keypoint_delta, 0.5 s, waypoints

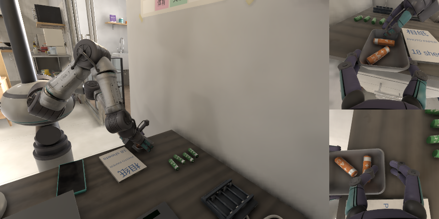R -54 356 522, 45 78 43, 69 0 -73, 20, tips 0 -16 96, 8 15 96, -8 16 96. L -115 364 589, 67 32 -67, -71 0 -71, 71, tips 0 41 96, 8 -42 97, -8 -39 97. Camera 381, 1 37 93, 100 -4 0

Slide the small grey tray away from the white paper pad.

R499505500504501497497501503t500500500i500500500m500500500 L472495528492500491510500509t500509500i500494500m500490500
